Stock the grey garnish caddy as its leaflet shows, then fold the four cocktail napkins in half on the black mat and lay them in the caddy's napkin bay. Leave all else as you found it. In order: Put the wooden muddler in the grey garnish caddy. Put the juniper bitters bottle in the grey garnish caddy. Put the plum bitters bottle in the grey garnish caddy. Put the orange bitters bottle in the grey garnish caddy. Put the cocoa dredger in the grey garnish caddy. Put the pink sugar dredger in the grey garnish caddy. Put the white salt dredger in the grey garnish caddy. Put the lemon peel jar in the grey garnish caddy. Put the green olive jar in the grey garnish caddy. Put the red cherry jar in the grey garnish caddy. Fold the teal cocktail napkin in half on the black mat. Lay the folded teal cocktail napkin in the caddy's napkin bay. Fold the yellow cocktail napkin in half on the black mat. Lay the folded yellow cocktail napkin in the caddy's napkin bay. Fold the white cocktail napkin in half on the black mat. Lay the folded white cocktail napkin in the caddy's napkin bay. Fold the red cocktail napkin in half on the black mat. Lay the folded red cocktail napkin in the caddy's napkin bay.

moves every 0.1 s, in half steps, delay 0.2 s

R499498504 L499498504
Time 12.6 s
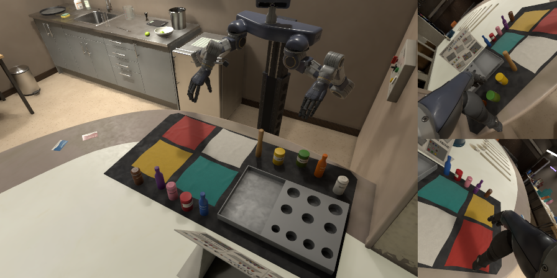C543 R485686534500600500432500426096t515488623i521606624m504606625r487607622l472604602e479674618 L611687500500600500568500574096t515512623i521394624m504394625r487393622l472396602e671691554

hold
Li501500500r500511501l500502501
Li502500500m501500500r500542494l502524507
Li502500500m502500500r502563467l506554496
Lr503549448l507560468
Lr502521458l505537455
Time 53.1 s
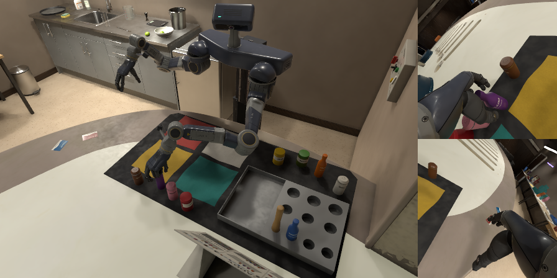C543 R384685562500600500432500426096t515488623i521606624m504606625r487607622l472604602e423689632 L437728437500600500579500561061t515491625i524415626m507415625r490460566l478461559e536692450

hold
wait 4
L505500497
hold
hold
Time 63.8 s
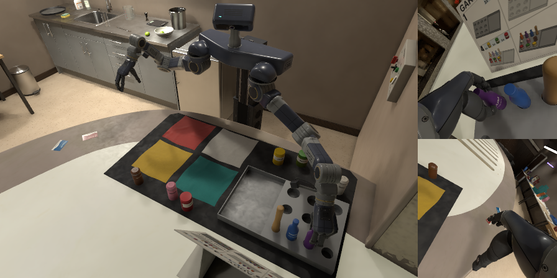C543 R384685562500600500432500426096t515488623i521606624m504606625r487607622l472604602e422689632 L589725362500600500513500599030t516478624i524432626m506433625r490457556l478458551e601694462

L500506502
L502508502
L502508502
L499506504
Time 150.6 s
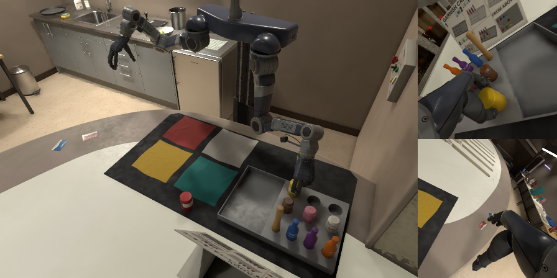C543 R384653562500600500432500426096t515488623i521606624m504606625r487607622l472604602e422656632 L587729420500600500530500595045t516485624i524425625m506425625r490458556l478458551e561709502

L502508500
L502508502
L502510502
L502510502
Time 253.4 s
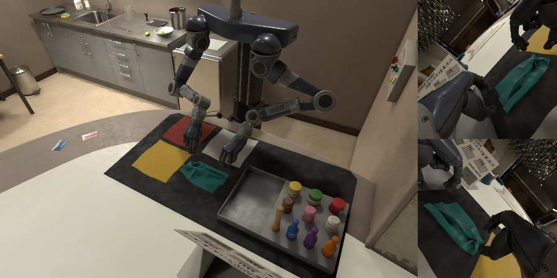C543 R476725473487596476479474406035t515522625i523571625m506572626r490540566l479539560e445701575 L515726451485596475569528567035t515478625i524429626m506429626r490460566l479461559e617663480

R501496504 L501498506
hold
hold
hold
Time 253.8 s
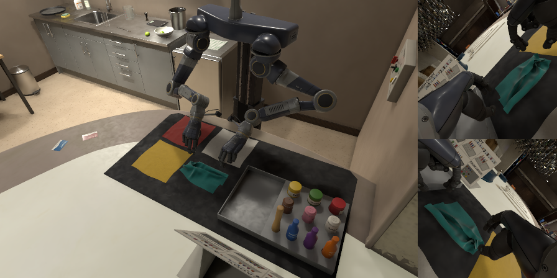C543 R476724473488597478479476405035t515522625i523571625m506572626r490540566l479539560e444700573 L515725452485596475569528567035t515478625i524429626m506429625r490460566l479461559e617662480

hold
R498500502 L499500504
hold
R499498504
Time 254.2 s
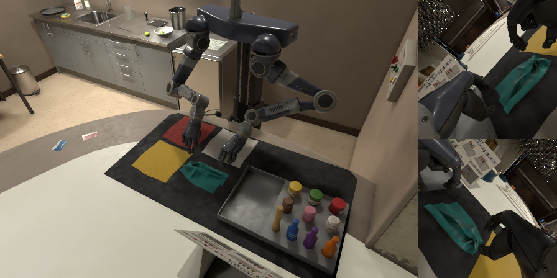C543 R475724473488597478479476405035t515522625i523571625m506572626r490540566l479539560e444700573 L515726451485596475569528567035t515478625i524429626m506429626r490460566l479461559e617662479

R499498504
hold
R498502502t500496500i500505500m500504500
R495508495505502497500t500489500i500512500m500512500
R490514488509506494500t500489500
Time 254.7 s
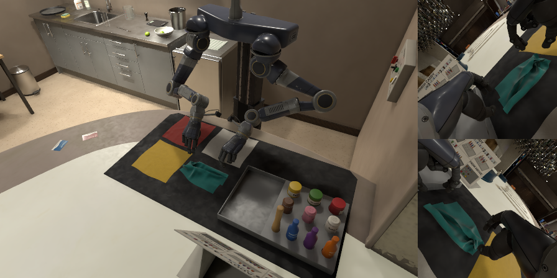C543 R475724473488597478479476405035t515522625i523571625m506572626r490540566l479539560e444700573 L515726452485596475569528567035t515478625i524429626m506429626r490460566l479461559e617662480

R485522481512508492500
R480532474516510489500
R479536472519512487500
R480534474517512487500
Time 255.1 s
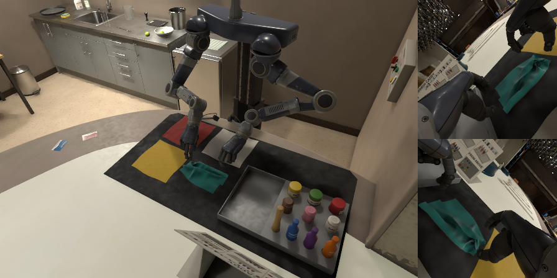C543 R473729469492599486473485405058t515511625i523583625m506584626r490540566l479539560e444699569 L515726452485596475569528567035t515478625i524429626m506429626r490460566l479461559e617662480

R487528483512508492500
R493524493505504495500 L499498504
R496524497
R498524502500500500500
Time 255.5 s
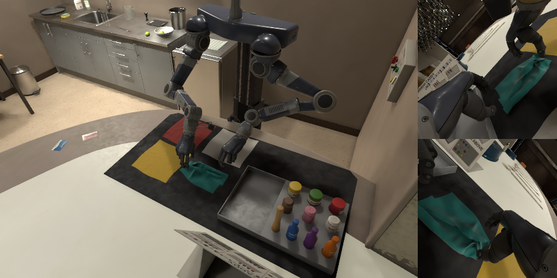C543 R469737464499600498465498406058t515510625i523583625m506584626r490540566l479539560e444695561 L515726452485596475569528567035t515478625i524429626m506429626r490460566l479461559e617662480

R500524502
R500522502
R500518502
R499514504
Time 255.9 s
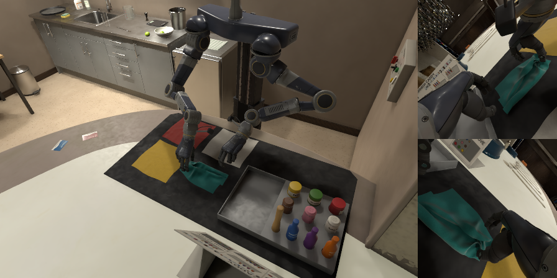C543 R469742464500600499466499406058t515510625i523583625m506584626r490540566l479539560e445696561 L515726452485596475569528567035t515478625i524429626m506429626r490460566l479461559e617663479

R501510504e498498500
R499506504
hold
R500500502
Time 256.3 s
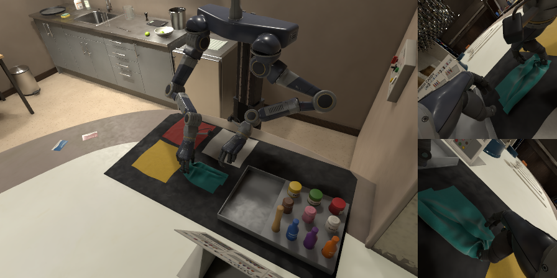C543 R469745464499600498466498406058t515510625i523583625m506584626r490540566l479539560e445697562 L515726452485596475569528567035t515478625i524429626m506429626r490460566l479461559e617662479

hold
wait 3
R501498504
hold
hold
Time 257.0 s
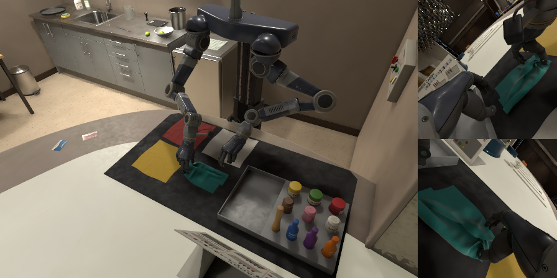C543 R469745464499600498466498406058t515510625i523583625m506584626r490540566l479539560e445696562 L515726452485596475569528567035t515478625i524429626m506429626r490460566l479461559e617662479

hold
R499500504
R499502504
R499504504
R500506502
R500506502
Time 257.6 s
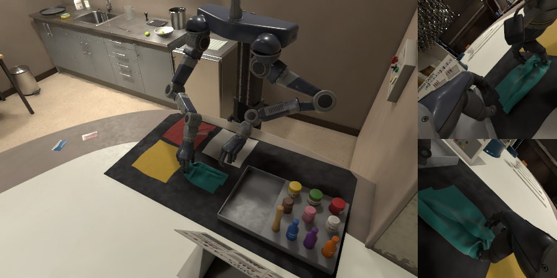C543 R469745464499600498465498406058t515510625i523583625m506584626r490540566l479539560e445697562 L515726452485596475569528567035t515478625i524429626m506429625r490460566l479461559e617662479

R502506502
R502506502
hold
R499506504t501501500
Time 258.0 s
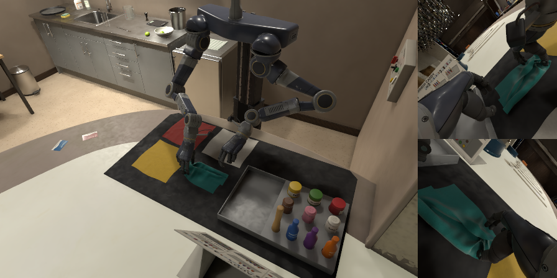C543 R469746464499600498466498406059t514510625i523583625m506584626r490540566l479539560e445697562 L515726452485596475569528567035t515478625i524429626m506429626r490460566l479461559e617662479

hold
R499504504t502501500
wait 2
Rt502496500i500506500m500505500
R500504502t502486500i500514500m500514500
R498504498t503477498i500519499m500521499
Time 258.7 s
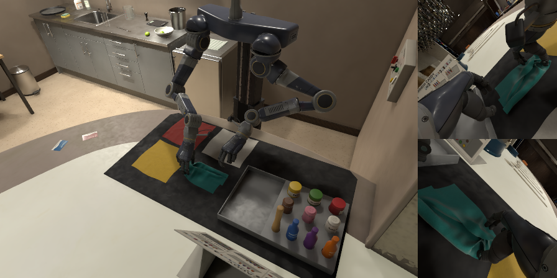C543 R469746464500600499466499406059t514509624i523583625m506584626r490540566l479539560e445697562 L515726452485596475569528567035t515478625i524429626m506429626r490460566l479461559e617663479

R498504498t502473495i500515499m500517499
R498504500t502478493
R498502498t500488495i500503499
R496502497t498502501
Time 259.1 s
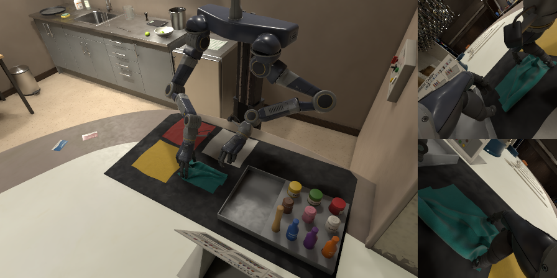C543 R469747463499600499466499406096t517482621i523605625m506605625r490540566l479539560e445696561 L515726452485596475569528567035t515478625i524429626m506429626r490460566l479461559e617662479

R497502495t498508504
R497502495t498508504m500502501
R497504495m500503501
R497504495t500503501
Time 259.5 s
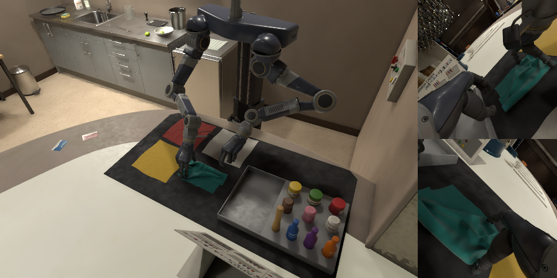C543 R468747461499600498466498406096t515485622i523602626m506604625r490540566l479539560e445696560 L515726452485596475569528567035t515478625i524429626m506429626r490460566l479461559e617662479

R495506495t500503501m500506500
R495506493t500503501m500507499
R495504493m500508499
R495506495t500503501m500508499
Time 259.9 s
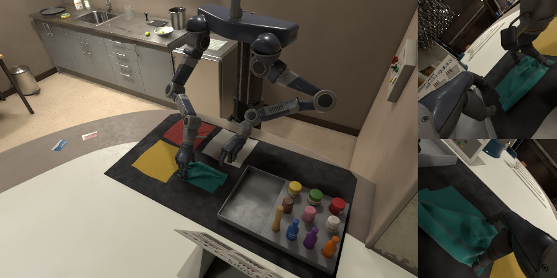C543 R468747460499600497466497406096t515486622i523602626m506602626r490540566l479539560e445695559 L515726452485596475569528567035t515478625i524429626m506429626r490460566l479461559e617662479

R495504495m500506499
R497504495t500504502
Rm500505499
Rt501506502i501505498m500499500
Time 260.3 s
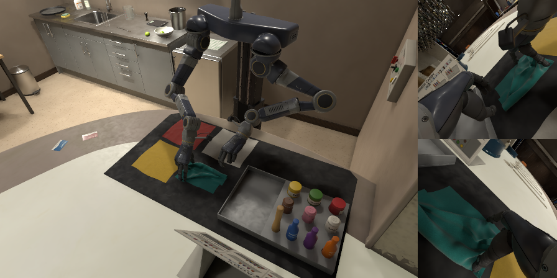C543 R467747458499600498465498406096t515485622i523602626m506610625r490540566l479539560e445694557 L515726452485596475569528567035t515478625i524429626m506429626r490460566l479461559e617663479

Ri501506498m500496501
Rt501506502i501507498
Ri501506498m500497500
Ri500501500
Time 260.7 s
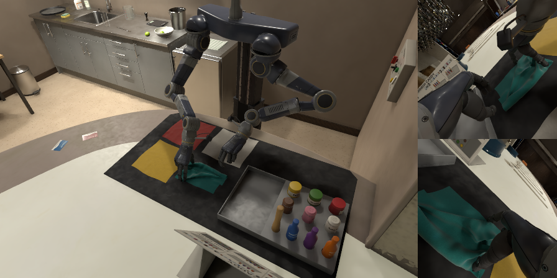C543 R467747458500600498466498406096t515487623i524606624m506609625r490540566l479539560e445694557 L515726452485596475569528567035t515478625i524429626m506429626r490460566l479461559e617662479

R497502504i500498501m500497501 L500498502t500504500i500496500m500496500
R497492504t501506502m500497501 L498492500498500502500t500512500i500488500m500487500
R497478504 L495486495496500501500t500520500i500480500m500480500
R500462502t501502501m500499500 L492478490493500503500t500522500i500479500m500478500e501508506
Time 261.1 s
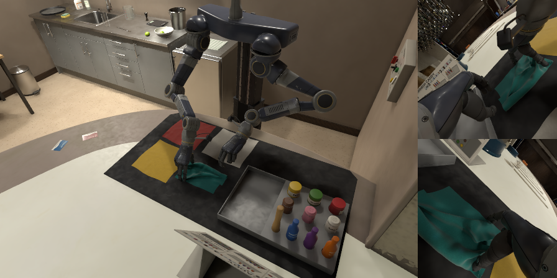C543 R467746458500600499466499406096t515490624i524606624m506606626r490540566l479539560e445694557 L515725451485595474569529567045t515483625i524423626m506423626r490460566l479461559e617662480

R499452504t500497499m500501500 L490472488493500505500i500485499e502510511
R490446510t499496499 L490468486491500506500e502510511
R477448516t499496499 L489466484489500506500e499508504
R456460526500498500500 L487466481489500506500e498506502
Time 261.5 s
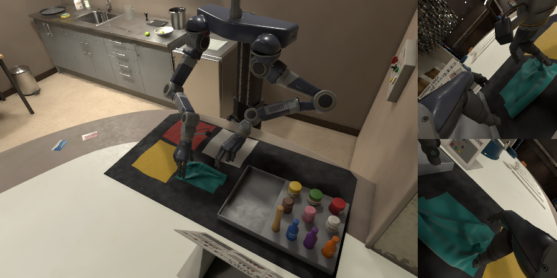C543 R466737459499600498465498406096t515490624i524606624m506606626r490540566l479539560e443693557 L513720448482593469568535565088t515505625i524402625m506402626r490460566l479461559e617664481

R440476536 L487466481491500506500e497512507
R429486544500498500500 L487466483491500506500e499514508
R424488549500498500500 L489464484489500506500e493510503
R421488550500498500500 L489464482489500506500e494506499
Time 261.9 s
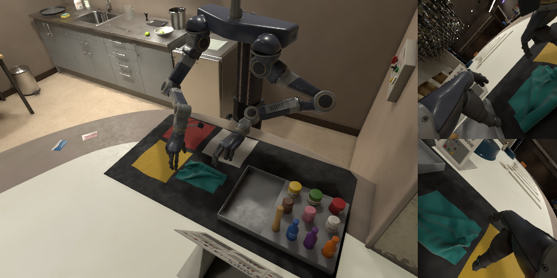C543 R454731466499600498467498406096t515488623i524606624m506606626r490540566l479539560e438694566 L510712443478590462566542562089t515505625i524401625m506402626r490460566l479461559e617666482

R419490550500498500500 L489466482489500506500e493514503
R419490550500496500500 L489466482489500506500e493516503
R420490548 L489466482489500504500e492512499
R424488545 L489468484491500504500e491506492
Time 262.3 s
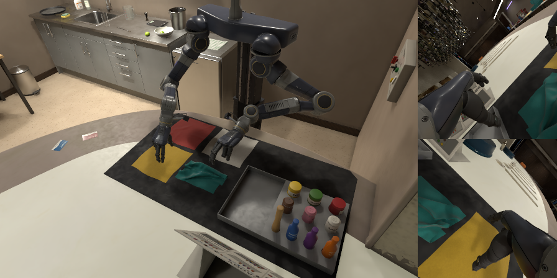C543 R439729475499600498468498405096t515488623i524606624m506606626r490540566l479539560e435695576 L507706439475586456564549559089t515505625i524401625m506402626r490460566l479461559e616667483

R431490542500498500500 L491470484491500504500e493506495
R442492536 L492474486491500504500e494510499
R454494530 L494480491493500505500e493514503
R465494524 L495484493495500503500e493512503
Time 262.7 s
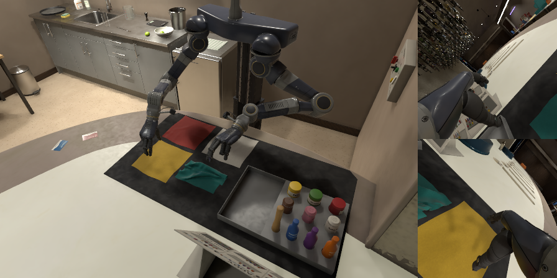C543 R421727485499600497470497405096t515488623i524606624m506606626r490540566l479539560e433694587 L505698434472582450562556555089t515505625i524401625m506402626r490460566l479461559e615669482

R476496518 L499488496
R488498510 L500494500498500502500
hold
hold
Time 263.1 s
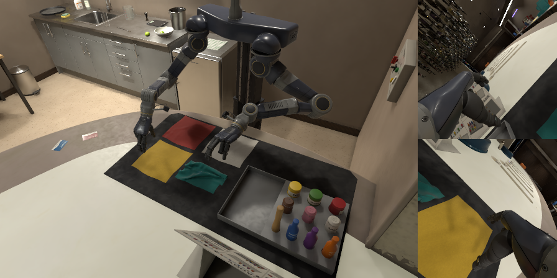C543 R416726488500600497470497405096t515488623i524606624m506606626r490540566l479539560e432693590 L504696432470580448562558553089t515505625i524401625m506402626r490460566l479461559e614671483

hold
hold
R502498502500498500500
R502500500
L502498502
